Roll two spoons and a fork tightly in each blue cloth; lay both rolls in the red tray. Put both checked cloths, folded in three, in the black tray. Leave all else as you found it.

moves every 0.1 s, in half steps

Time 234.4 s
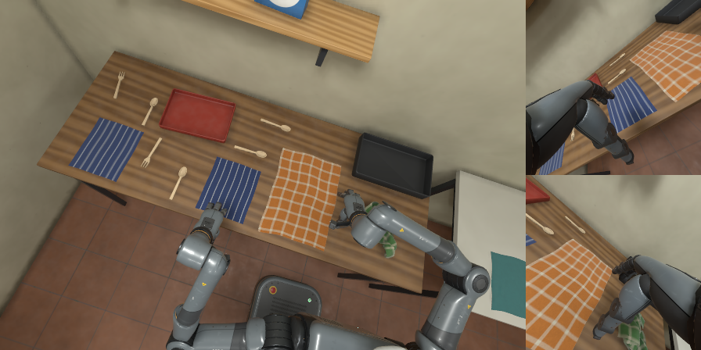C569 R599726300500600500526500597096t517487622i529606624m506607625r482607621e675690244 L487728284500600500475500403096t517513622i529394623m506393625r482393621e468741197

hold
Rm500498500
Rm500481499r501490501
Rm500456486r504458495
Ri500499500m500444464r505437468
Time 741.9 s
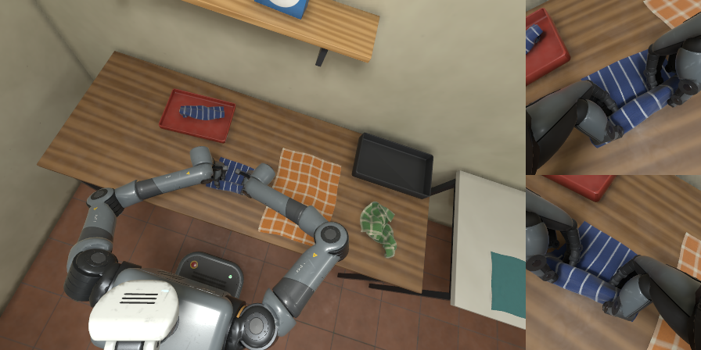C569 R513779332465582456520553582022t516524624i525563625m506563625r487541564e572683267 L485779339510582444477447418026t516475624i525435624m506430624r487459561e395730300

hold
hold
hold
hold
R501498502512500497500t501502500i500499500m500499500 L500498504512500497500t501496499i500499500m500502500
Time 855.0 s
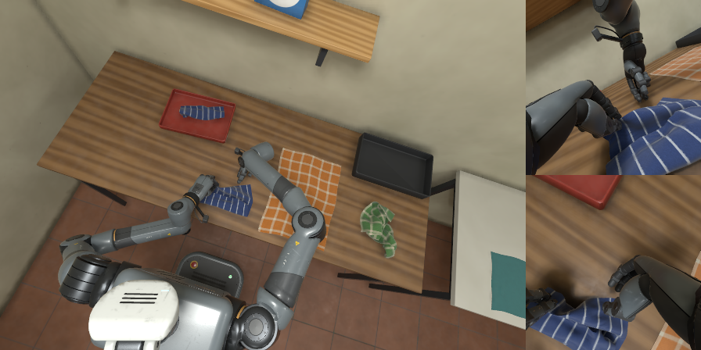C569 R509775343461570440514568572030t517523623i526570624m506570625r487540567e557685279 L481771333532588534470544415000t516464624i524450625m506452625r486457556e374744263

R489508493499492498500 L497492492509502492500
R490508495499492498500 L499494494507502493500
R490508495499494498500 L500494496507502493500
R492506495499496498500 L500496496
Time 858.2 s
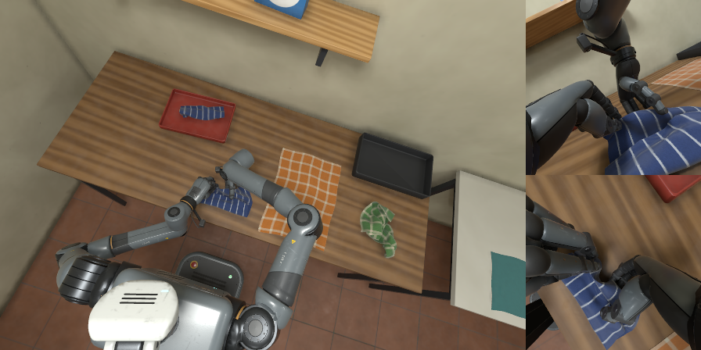C569 R498777327495570429485570570049t517514623i526579624m506580625r487540567e554684280 L481769331540582541472553420000t516464624i524450625m506452625r486457556e372745257

hold
Rm500501500
hold
Rm500501499
hold
R499504498498502501500
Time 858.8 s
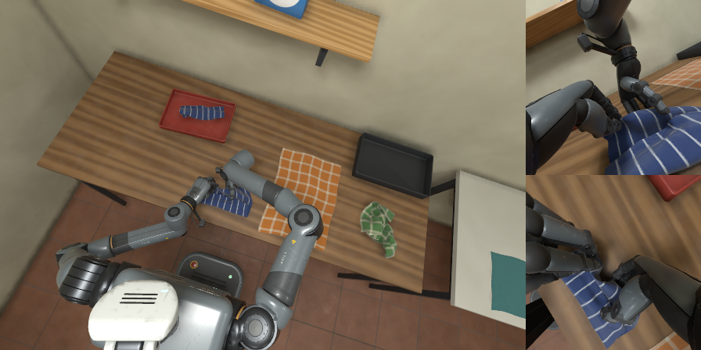C569 R499777327495570428485570569048t517514623i526579624m506579624r487540567e554684280 L481769331540582541472553420000t516464624i524450625m506452625r486457556e372745257

R494504499498504501500
R490502499498504501500
R486502500498506501500e493494504
R483502499498506501500
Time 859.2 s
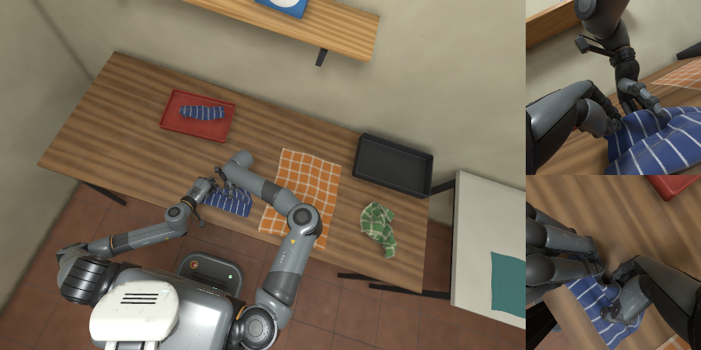C569 R496777327492569428487571570048t517514623i526579624m506577624r487540567e553683281 L481769331540582541472553420000t516464624i524450625m506452625r486457556e372745257

R485502498500506500500
R486502497500506500500m500503501
R490502492498506501500
R494502487498506501500m500504501
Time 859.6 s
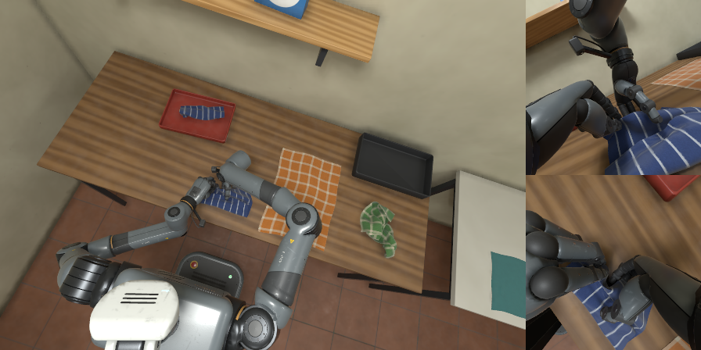C569 R494777326489569429490570570048t517514623i526579624m506578625r487540567e553683281 L481769331540582541472553420000t516464624i524450625m506452625r486457556e372745257

R497502483
R501500483499504498500
R503498486
R506494491498502501500m500501500
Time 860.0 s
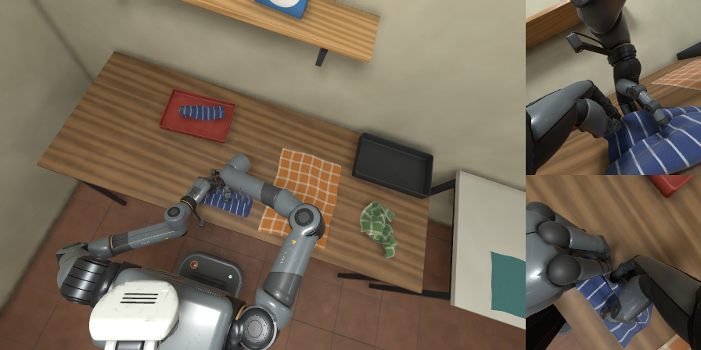C569 R494776323488569429492571570050t517514623i526579624m506581625r487540567e555681280 L481769331540582541472553420000t516464624i524450625m506452625r486457556e372745257

R511490498
R511488503m500499499
R509488504m500498499
R509490504m500498500
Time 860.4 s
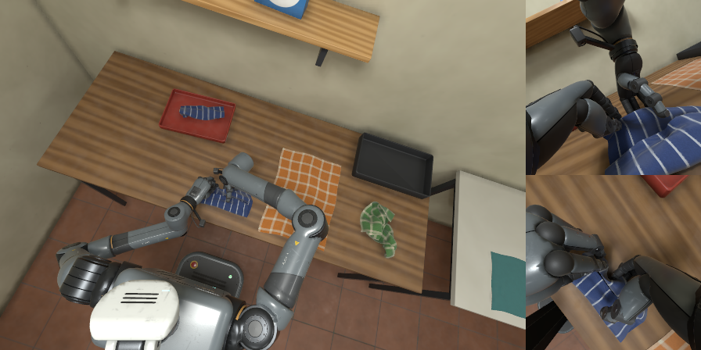C569 R496774323487569429492571570049t517514623i526579624m506580624r487540567e556680279 L481769331540582541472553420000t516464624i524450625m506452625r486457556e372745257

R509494504
R507496503
R504496502
hold
